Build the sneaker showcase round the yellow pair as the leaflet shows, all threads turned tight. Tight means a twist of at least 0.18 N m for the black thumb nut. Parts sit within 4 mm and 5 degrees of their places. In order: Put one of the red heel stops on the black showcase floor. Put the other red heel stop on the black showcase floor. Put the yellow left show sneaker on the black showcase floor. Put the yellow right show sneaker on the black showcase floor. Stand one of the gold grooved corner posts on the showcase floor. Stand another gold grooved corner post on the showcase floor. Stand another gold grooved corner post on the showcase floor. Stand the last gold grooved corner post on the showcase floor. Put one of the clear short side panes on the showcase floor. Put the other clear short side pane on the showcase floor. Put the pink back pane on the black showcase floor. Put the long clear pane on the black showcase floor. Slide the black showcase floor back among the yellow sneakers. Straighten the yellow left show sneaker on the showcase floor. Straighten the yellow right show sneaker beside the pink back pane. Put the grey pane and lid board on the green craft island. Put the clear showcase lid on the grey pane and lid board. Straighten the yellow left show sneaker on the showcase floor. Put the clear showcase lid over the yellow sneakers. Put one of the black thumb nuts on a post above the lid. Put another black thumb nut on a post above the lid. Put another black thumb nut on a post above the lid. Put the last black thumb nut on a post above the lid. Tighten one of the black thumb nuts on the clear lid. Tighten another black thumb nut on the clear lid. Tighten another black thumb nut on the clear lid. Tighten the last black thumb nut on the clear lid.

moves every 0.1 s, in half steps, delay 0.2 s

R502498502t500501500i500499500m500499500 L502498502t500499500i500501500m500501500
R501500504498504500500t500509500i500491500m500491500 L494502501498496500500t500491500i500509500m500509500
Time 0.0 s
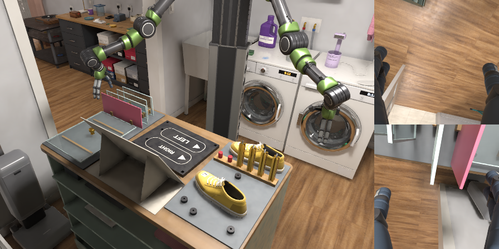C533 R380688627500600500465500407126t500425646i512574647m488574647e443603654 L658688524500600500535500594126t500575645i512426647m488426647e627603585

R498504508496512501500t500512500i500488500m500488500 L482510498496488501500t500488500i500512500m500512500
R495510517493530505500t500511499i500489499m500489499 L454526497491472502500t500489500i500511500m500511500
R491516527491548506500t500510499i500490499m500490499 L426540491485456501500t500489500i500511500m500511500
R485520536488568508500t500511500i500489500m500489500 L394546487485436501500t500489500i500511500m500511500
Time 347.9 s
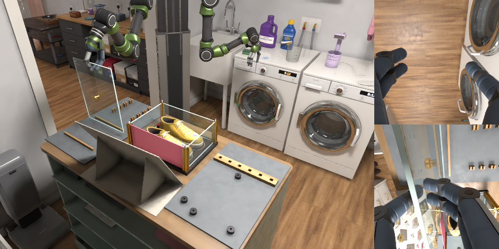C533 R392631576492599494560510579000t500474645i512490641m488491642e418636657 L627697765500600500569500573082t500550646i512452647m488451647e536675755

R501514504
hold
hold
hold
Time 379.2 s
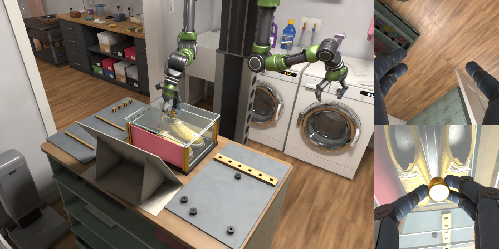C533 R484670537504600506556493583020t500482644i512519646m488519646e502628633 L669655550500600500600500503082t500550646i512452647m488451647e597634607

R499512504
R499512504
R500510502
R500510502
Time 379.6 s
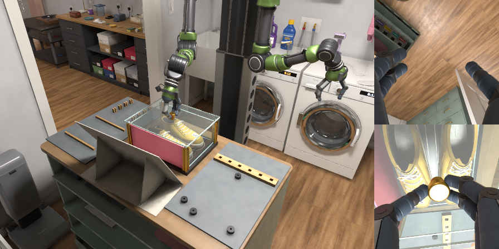C533 R484672536504600506556493583020t500482644i512519646m488519646e502628633 L669655550500600500600500503082t500550646i512452647m488451647e597634607

R499510504
R499506504
R499500504500500502500
hold
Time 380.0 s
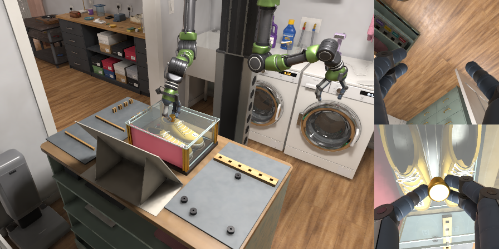C533 R484675536504600506556493583020t500482644i512519646m488519646e502628633 L669655550500600500600500503082t500550646i512452647m488451647e597634607

hold
hold
R499498504t500513495i500488496m500489496 L493506495500496500500t500492500i500507500m500508500
Rt500499500i500499500m500499500 L483516482500490500500t500488500i500511500m500511500
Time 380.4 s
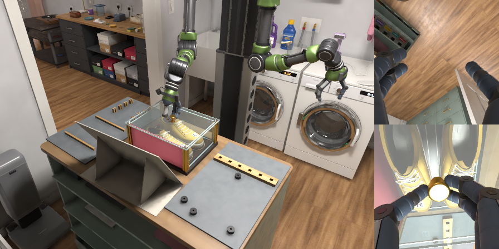C533 R484676536503600506556493583020t500482644i512519646m488519646e502628633 L669655550500600500600500503082t500550646i512452647m488451647e597634607

R499496504t500499500i500501500m500501500 L467536461500482500500t500488500i500511500m500511500
R500496502t500498500i500503500m500503500 L453552440500472500500t500498500i500501500m500501500
Rt500497500i500504500m500504500 L438570420500464500500t500492499i500506499m500507499
R500496502t500492500i500508500m500508500 L431580407500460502500t500498500i500501500m500501500
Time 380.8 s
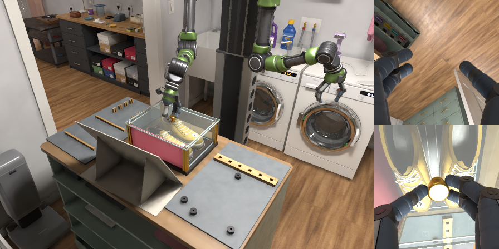C533 R484676536503600506556493583023t500480645i512520647m488520646e502628633 L667657548500600500600500506066t500541646i512459647m488459647e597634607

R500484500 L426586400498458502500t500491499i500507499m500507499
R500468502 L426588400498456502500t500500501i500503500m500502500
R500444512500504500500 L424588399498456502500t500494499i500505499m500505499
R500430533500510500500t500499501 L424588399498456502500t500503500i500500501m500500501
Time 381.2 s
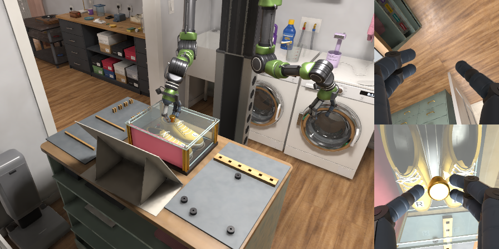C533 R484675536503600506556493583037t500473645i512527647m488527647e502628633 L654672530500600500595500531054t500534645i512464647m488464646e601634601

R504442574498524500500 L424586399495456503500i500499500m500499500
R507468616498536502500t500499500 L422584399493454503500
R510498645498546502500 L418580398493452503500t500501500
R510514655500550502500 L412576397493448503500
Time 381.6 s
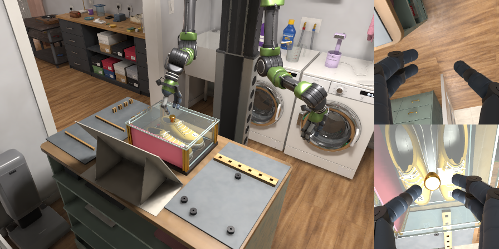C533 R484665541503600505561494579041t500470646i512529647m488529647e503629636 L641689512499600499583501555051t500534645i512467647m488466647e604632586

R510526655500550500500 L400562396495440505500
R508534653500550500500 L387546402497428505500
R507544650500552502500 L371522419497416504500
R503552647502552502500 L360502444499406504500
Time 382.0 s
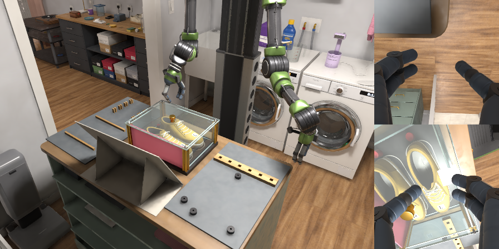C533 R486665566504600502581496559042t500470645i512529647m488529647e505633658 L625703493498600496562505578052t500535645i512466646m488466646e604624564

R496564642502550502500 L350492474500402502500
R491576637502550502500 L345490500502402502500
R489588628500550502500 L346492524504404501500
R486594622500550502500 L349492543504404503500
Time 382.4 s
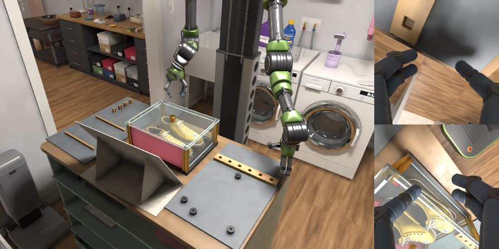C533 R487674592503600501595497531042t500470645i512529647m488529647e507632682 L601706480500600494512506599053t500535645i512466646m488466646e599612545

R483598617500548502500 L352490556502406502500
R484600613500548502500 L356486565501410504500
R484602613502548502500 L369484566501420504500
R482604611502548502500 L386486561499430504500
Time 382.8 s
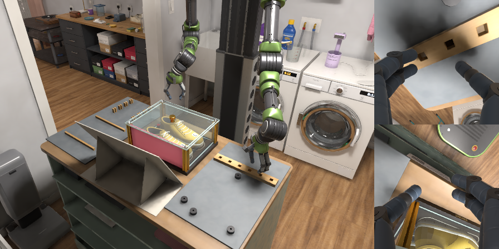C533 R485689611502600500600498504042t500470645i512529647m488529647e509627700 L577704484503600496462505592053t500535645i512466646m488466646e591617552

R482604611502548502500 L415488546499448504500
R483602607500546502500 L445492532500464502500
R486594599500542502500 L472496517500480502500
R487580585500538502500
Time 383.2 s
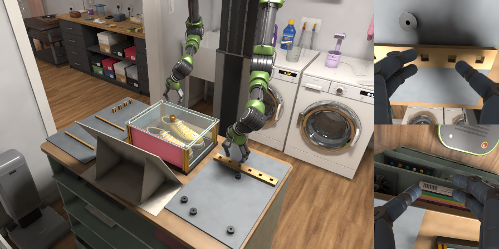C533 R481710633501600500596499471042t500470645i512529647m488529647e516623707 L553702496504600498421504562053t500535645i512466646m488466646e588625567

R491560564502528502500
R494540542502518502500
R498520522 L502498502
R498508512500504500500
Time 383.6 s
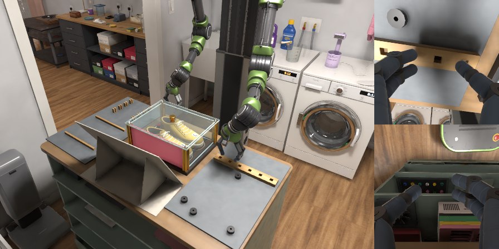C533 R479725649500600499586499449042t500470645i512529647m488529647e526622706 L549701498503600499416504554053t500535645i512466646m488466646e587626569

hold
hold
R502498500
hold
